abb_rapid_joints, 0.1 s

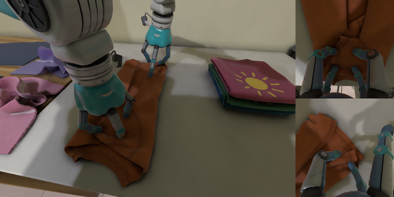R joints 83 3 -80 41 -98 67 -33, 562 46 36, 15 12 -98, -3 -99 -13, 27, tips 0 -20 123, 94 0 110, 0 20 123, -97 0 108. L joints 72 39 -91 126 -114 78 59, 287 115 20, 0 1 -100, 70 -71 -1, 53, tips 0 33 123, 33 0 123, 0 -33 123, -33 0 123. Torso joints 410. Base. Head 9 46. Camera 157 12 243, 69 10 -72, 15 -99 0
T_ROB_R: MoveAbsJ [82.7,3.2,-79.6,41.0,-98.2,66.8,-33.2], vmax, fine, tool0;
T_ROB_R: g_MoveTo 26.8;
T_ROB_R: Set_thumb [0.0,-20.3,122.8];
T_ROB_R: Set_index [94.1,0.0,110.5];
T_ROB_R: Set_middle [0.0,19.9,122.8];
T_ROB_R: Set_ring [-96.8,0.0,108.0];
T_ROB_L: MoveAbsJ [72.1,38.7,-90.6,126.0,-113.8,78.5,59.2], vmax, fine, tool0;
T_ROB_L: g_MoveTo 52.7;
T_ROB_L: Set_thumb [0.0,33.0,123.1];
T_ROB_L: Set_index [33.0,0.0,123.2];
T_ROB_L: Set_middle [0.0,-33.1,123.1];
T_ROB_L: Set_ring [-33.0,0.0,123.2];
Set_torso [410.1];
Set_base [0.0,0.0,0.0];
Set_head [8.6,45.8];

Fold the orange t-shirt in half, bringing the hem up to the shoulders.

T_ROB_R: MoveAbsJ [83.0,2.8,-79.4,40.3,-98.0,67.0,-33.4], vmax, fine, tool0;
T_ROB_R: Set_thumb [0.0,-20.1,122.7];
T_ROB_R: Set_index [97.6,0.0,108.0];
T_ROB_R: Set_middle [0.0,20.7,123.5];
T_ROB_R: Set_ring [-96.8,0.0,108.2];
T_ROB_L: g_MoveTo 53.3;
T_ROB_L: Set_thumb [0.0,33.1,123.1];
T_ROB_L: Set_index [33.5,0.0,123.4];
T_ROB_L: Set_middle [0.0,-33.6,123.1];
T_ROB_L: Set_ring [-33.6,0.0,122.9];
